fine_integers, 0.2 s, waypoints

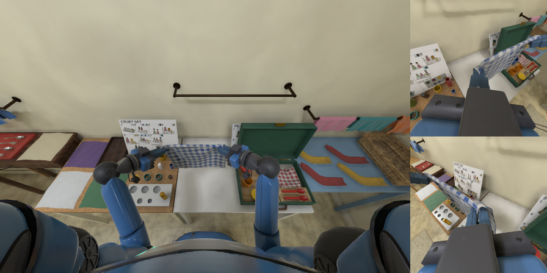R 501 -73 449, 63 63 -45, 71 -70 0, 8. L 491 196 447, 68 -58 -46, -65 -76 0, 2. Base. Head 0 50. Camera 152 -1 982, 62 0 -78, 0 -100 0
50095,-7350,44944,-22005,-9192,-13518,782,49148,19627,44726,22627,-8386,13804,175,0,0,0,17,8736

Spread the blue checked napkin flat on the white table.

50083,-7265,44983,-22039,-9239,-13405,409,49142,19687,44736,22586,-8424,13760,30,-8,69,1,-6,8737
